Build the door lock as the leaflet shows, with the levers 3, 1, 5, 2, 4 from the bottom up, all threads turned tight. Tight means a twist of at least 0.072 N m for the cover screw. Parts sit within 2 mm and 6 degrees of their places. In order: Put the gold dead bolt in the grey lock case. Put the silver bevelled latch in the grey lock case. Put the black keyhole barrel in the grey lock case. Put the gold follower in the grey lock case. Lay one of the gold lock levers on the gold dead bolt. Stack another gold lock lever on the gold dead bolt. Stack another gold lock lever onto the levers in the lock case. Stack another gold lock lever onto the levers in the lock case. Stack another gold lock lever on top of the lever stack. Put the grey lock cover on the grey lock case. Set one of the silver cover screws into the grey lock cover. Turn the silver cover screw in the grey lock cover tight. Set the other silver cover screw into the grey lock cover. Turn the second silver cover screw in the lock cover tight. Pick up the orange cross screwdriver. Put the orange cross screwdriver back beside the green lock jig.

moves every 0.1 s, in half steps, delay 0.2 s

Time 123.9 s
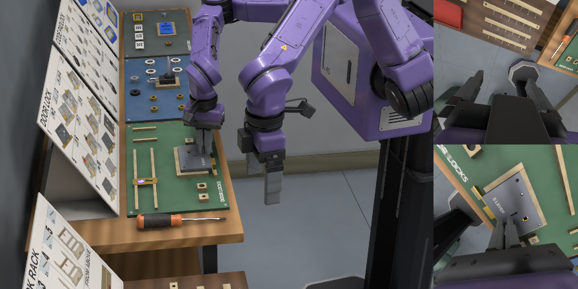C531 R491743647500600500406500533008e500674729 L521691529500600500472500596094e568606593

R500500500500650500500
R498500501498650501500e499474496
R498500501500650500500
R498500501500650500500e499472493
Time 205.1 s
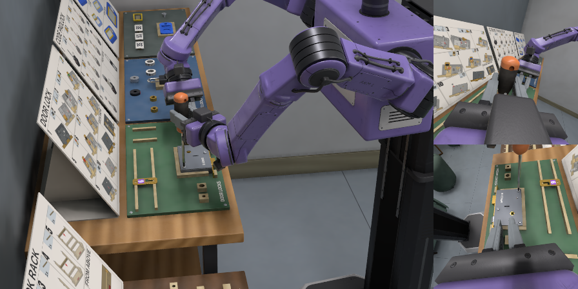C531 R482734659521571432404500470016e518662757 L476706632446506584584499554032e547636555

L503504500497542502500
L503504500497528502500
L503504500498516504500
hold
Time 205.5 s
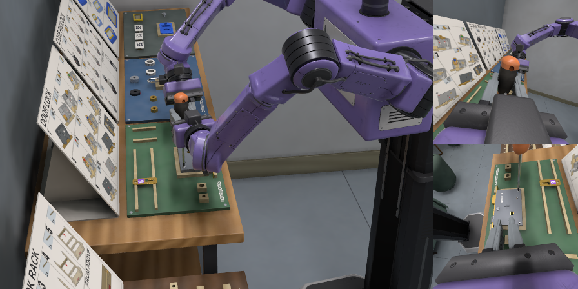C531 R482734659521571432404500470016e518662757 L477706632470506595595499531032e543639558

hold
hold
hold
L497502500498488501500
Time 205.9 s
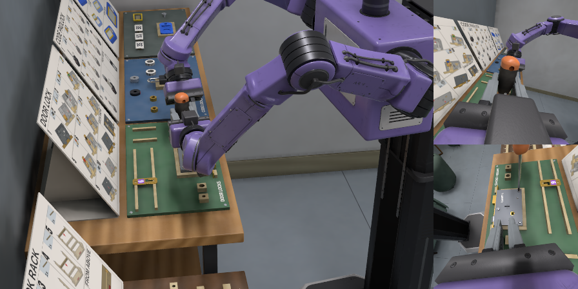C531 R482734659521571432405500470016e517662757 L477706632476505597597500524032e542640559

L496500498498478501500e515492480
L496500498498472501500
L496498498500474500500
L496496498500482500500
L499492498
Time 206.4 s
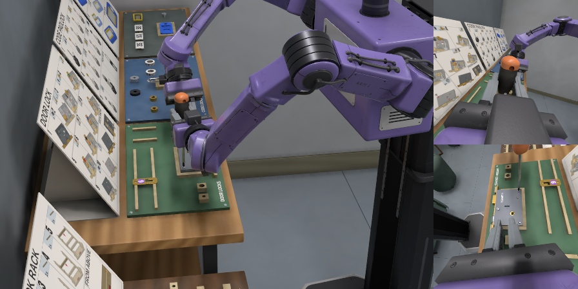C531 R482734659521571432405500470016e518663757 L477706632466506594594500534032e544639557

L499488498
L500488500
hold
hold
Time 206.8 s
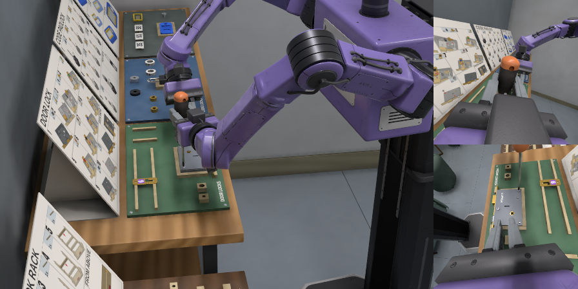C531 R482734659521571432405500470016e518663757 L477705632459506591591500541032e546637555

hold
L500478500493492498500
L498460501484480492500
L493458498468460485500
